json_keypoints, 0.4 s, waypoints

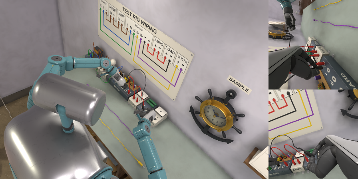R 541 48 170, 26 83 -50, 95 -31 -2, 1, tips 18 35 106, 19 56 108, 7 44 64. L 614 296 106, 56 0 -83, -1 100 0, 0, tips 15 -36 124, 16 -57 125, 6 -44 64. Base. Camera -79 -393 1136, 52 44 -73, 75 -65 13
{"right": {"points": [509.9, -51.1, 230.6, 531.0, 51.2, 170.7, 550.6, 44.8, 170.2], "thumb": [17.6, 34.8, 105.6], "index": [18.5, 56.5, 107.7], "middle": [6.6, 44.4, 64.5]}, "left": {"points": [547.1, 295.5, 206.1, 614.0, 305.6, 106.4, 614.1, 285.6, 106.5], "thumb": [15.0, -36.5, 124.1], "index": [15.8, -57.5, 125.4], "middle": [6.4, -44.4, 63.8]}, "base": [0.0, 0.0, 0.000]}

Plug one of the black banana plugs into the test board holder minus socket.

{"right": {"points": [503.7, -40.1, 199.5, 532.7, 60.0, 139.2, 551.3, 52.6, 139.2], "thumb": [17.2, 37.4, 103.9], "index": [19.1, 52.6, 105.3]}, "left": {"points": [563.1, 295.5, 198.5, 630.1, 306.2, 98.9, 630.2, 285.7, 98.9], "thumb": [16.1, -49.6, 119.3], "index": [17.8, -44.0, 120.5], "middle": [6.3, -44.3, 63.6]}}
